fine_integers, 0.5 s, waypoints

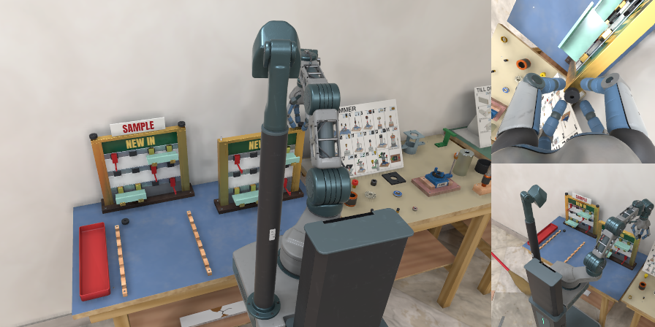R 609 -210 346, -1 -1 -100, 100 -1 -1, 44, tips 0 -31 157, 31 0 157, 0 32 157, -31 0 157. Base. Camera -700 415 1096, 80 -24 -55, -28 -96 2
60943,-21035,34605,22332,22095,-134,4434,0,-3135,15721,3128,0,15721,0,3199,15700,-3119,0,15722,0,0,0

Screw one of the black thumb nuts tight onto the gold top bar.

60964,-21110,34854,7334,30498,-64,4421,0,-3121,15701,3217,0,15693,0,3204,15697,-3183,0,15746,5,0,-1
